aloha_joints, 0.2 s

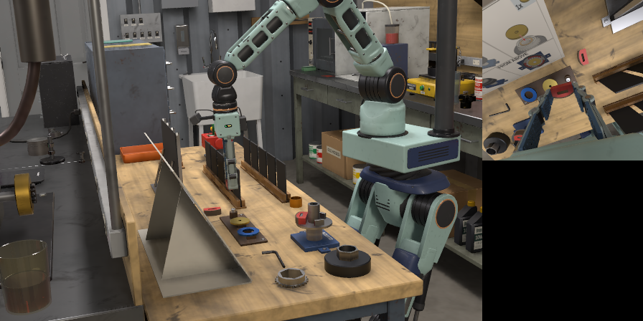R joints -11 34 -19 98 14 52 8, 532 -29 964, -3 1 -100, -39 -92 0, 47. Torso joints 391. Base. Camera 1286 1398 1419, -47 -85 -24, -87 49 -5
[-0.185, 0.600, -0.331, 1.711, 0.247, 0.902, 0.143, 0.34, 0.391, 0.000, 0.000, 0.000]

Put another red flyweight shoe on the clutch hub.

[-0.265, 0.536, -0.302, 1.795, 0.210, 0.877, 0.141, 0.27, 0.391, 0.000, 0.000, 0.000]
